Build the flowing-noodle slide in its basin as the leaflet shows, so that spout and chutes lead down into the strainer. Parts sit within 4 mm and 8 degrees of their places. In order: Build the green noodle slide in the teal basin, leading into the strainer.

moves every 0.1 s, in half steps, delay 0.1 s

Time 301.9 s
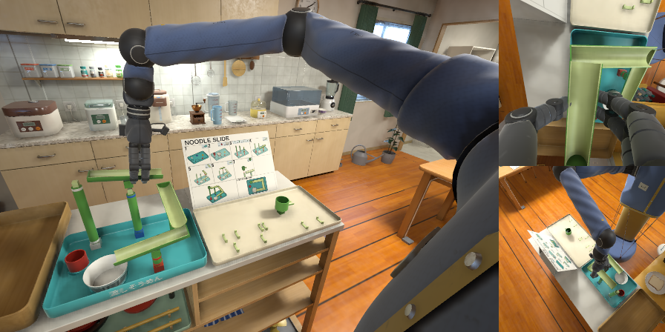C526 R417588407487599491547498411036t500470676i515529678m485529678e534483433

R501498497
hold
hold
hold
R500500496
R500504496
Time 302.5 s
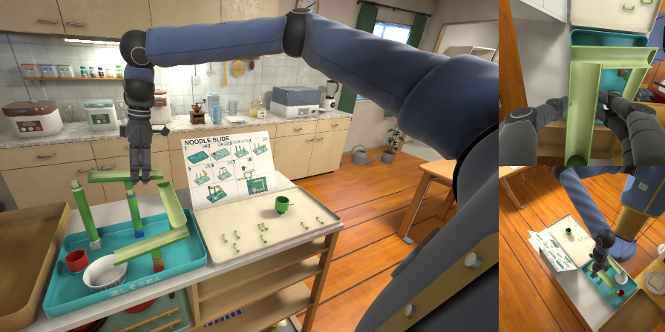C526 R417588407487599491546498411036t500470676i515529678m485529678e534483434

R501508497
R499508498e496504500
R498508496
R500508496
R501508497
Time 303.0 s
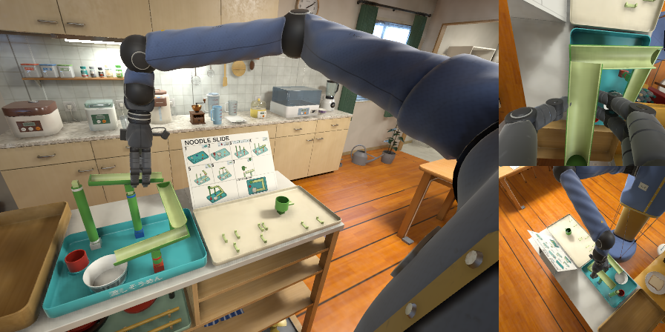C526 R417591407487599491546498411036t500470676i515529678m485529678e534484434

R501508497
R500508496
R500508496
R498508496
hold
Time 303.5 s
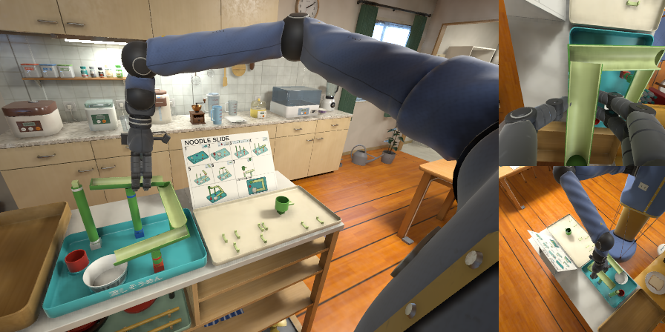C526 R417594407487599491546498411036t500470676i515529678m485528677e533485434

hold
R501502497
hold
R499498498
hold
R500498496
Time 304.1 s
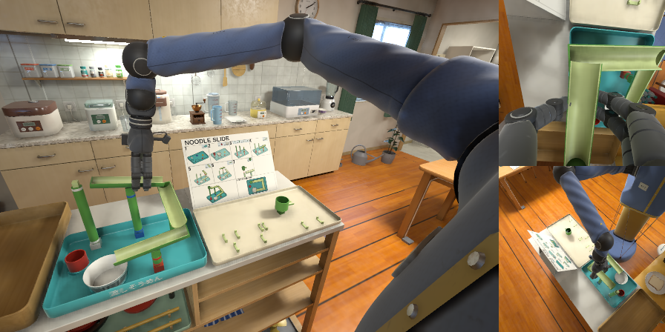C526 R417594407487599491546498411036t500470676i515529678m485528677e533486434

hold
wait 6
Rt500512497i500490498m500490498
R500500496t500503500i500498500m500498500
R500502496t500499500i500501500m500501500
Rt500498500i500502500m500502500
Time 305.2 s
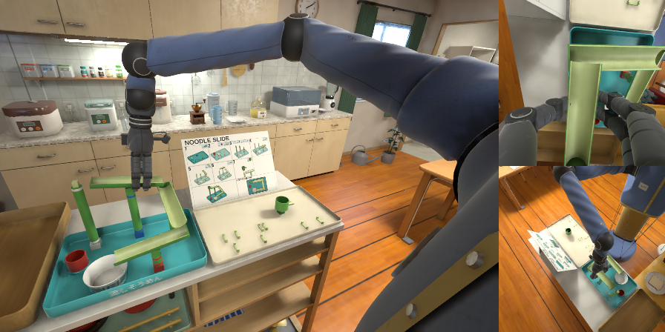C526 R417594407487599491546498411038t500469676i515530678m485529678e533486434

Rt500497500i500503500m500503500
Rt500495500i500505500m500506500
Rt500488500i500511500m500512500
Ri500510500m500511500
hold
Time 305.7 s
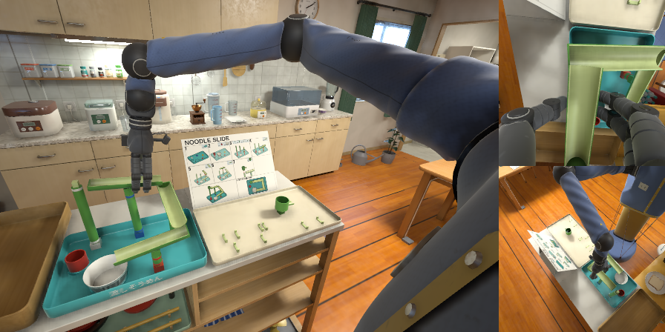C526 R417595407487599491546498411055t500460676i515538678m485538678e533486434

Rt500497500
hold
Ri500501500
hold
hold
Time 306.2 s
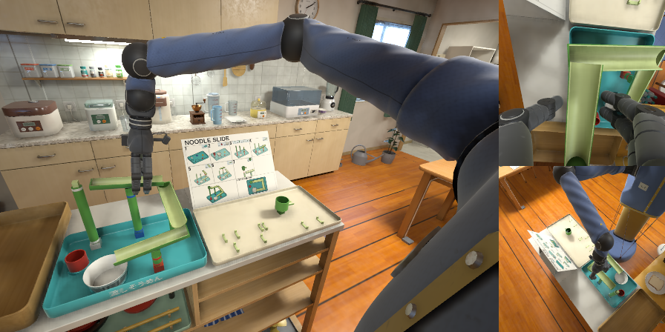C526 R417595407487599491546498411065t500456676i515543678m485543678e533486434

R501490497
R504470498
R519458503502502499500
R555464512501504497500
R587480522501508497500
